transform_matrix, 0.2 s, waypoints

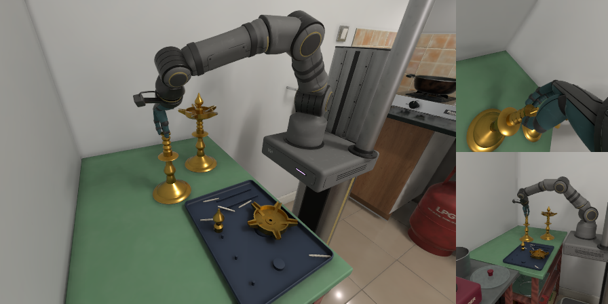R 556 -87 222, 0 0 -100, 2 -100 0, 22, tips 8 24 104, 20 55 105, 4 62 105. Base. Camera 664 483 467, -44 -76 -48, -88 48 4
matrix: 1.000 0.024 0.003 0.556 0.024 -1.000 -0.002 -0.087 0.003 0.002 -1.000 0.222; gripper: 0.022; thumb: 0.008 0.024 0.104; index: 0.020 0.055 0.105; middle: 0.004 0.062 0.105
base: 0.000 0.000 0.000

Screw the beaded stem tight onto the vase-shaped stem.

matrix: 0.974 0.228 0.003 0.554 0.228 -0.974 -0.003 -0.086 0.002 0.003 -1.000 0.222; gripper: 0.024; thumb: 0.009 0.022 0.104; index: 0.020 0.056 0.105; middle: 0.003 0.063 0.105
